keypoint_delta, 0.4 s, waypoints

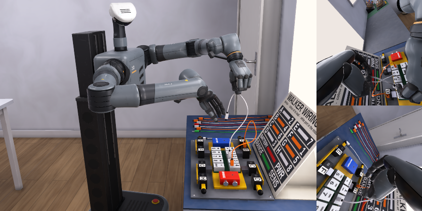R 220 427 1162, 48 85 -19, 30 4 95, 31, tips 16 23 124, 26 70 124, 6 70 125, -15 70 121. L 308 330 1159, 0 100 0, -29 0 96, 0, tips 17 -38 107, 24 -50 109, 6 -45 63, -14 -43 56. Base. Camera 623, -1 30 95, 100 5 0

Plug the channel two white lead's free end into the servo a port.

R511453533505485479498498470t500501500i500500500m500500500r500499500 L500496497498499505501499496t501490495i499510493m500500500r500500500 B500500500
